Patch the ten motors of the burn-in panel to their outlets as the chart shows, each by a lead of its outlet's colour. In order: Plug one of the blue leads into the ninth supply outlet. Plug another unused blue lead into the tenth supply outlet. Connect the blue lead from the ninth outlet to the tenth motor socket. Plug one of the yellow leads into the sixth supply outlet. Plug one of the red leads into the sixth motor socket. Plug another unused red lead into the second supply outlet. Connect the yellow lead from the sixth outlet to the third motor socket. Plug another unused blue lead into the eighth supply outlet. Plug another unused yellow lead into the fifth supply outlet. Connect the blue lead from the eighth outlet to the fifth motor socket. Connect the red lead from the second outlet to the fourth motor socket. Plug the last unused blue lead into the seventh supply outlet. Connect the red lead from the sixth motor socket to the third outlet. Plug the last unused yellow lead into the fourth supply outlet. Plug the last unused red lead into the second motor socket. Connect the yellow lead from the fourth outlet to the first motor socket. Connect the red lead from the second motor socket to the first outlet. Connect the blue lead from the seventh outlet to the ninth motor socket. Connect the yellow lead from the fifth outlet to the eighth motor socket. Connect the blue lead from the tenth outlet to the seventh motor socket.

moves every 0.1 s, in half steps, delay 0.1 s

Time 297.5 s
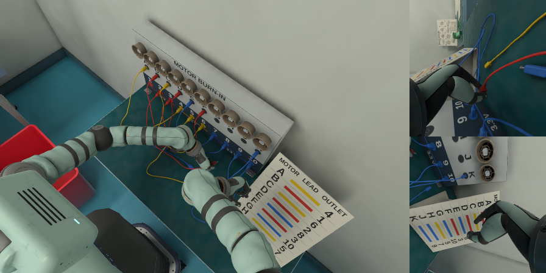C562 R531693300542582461569500573012t513522604i513557605m506536562e526619242 L513750351551582526455500589002t513472604i513451605m505463558e409712359

L419470536500490500500t502483493i503516493m500500498
L412490541500490500500t502482493i502519492m500500498
L409498544500488500500t503480492i502521490m500500498
L408498542498488500500i500522489m500500498
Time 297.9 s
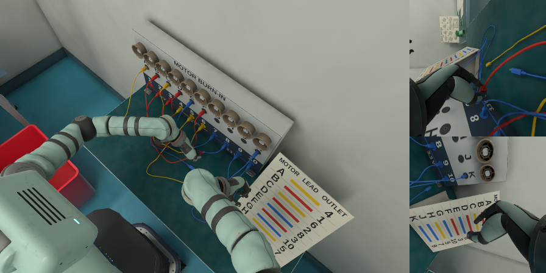C562 R531693300542582461569500573012t513522604i513557605m506536562e526619242 L497743359550581530449499586001t512471604i517451606m505463555e392710366

L408498542498488500500t506480491
L410500542500488502500i502521490
L410500542500488502500
L409498544500488500500
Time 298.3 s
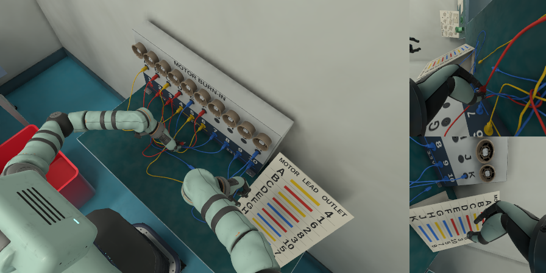C562 R531693300542582461569500573012t513522604i513557605m506536562e526620242 L477743369547582534441500581001t511471604i515452605m506463553e372708368

L409498544500488500500
L410498542500488500500
L410498540500488500500
L410498542500488502500
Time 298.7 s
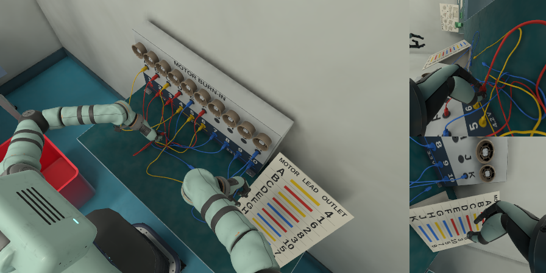C562 R531693300542582461569500573012t513522604i513557605m506536562e526620242 L457743379544581538434500575001t513471604i514452605m506463553e353702366

L412498541500488502500
L417498538500488500500
L433498531502490500500
L454498522502494500500
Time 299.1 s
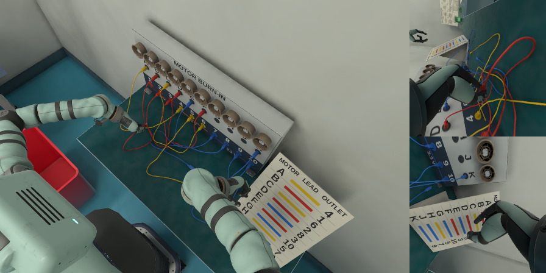C562 R531693301542582461569500573012t513522604i513557605m506536562e526620242 L437743389540582542427501568001t513471604i513452605m506463553e338694361

L477498511t503482493i503518492m500499499
Lt503489497i502511496
Lt502491498i500509497
Li499510496
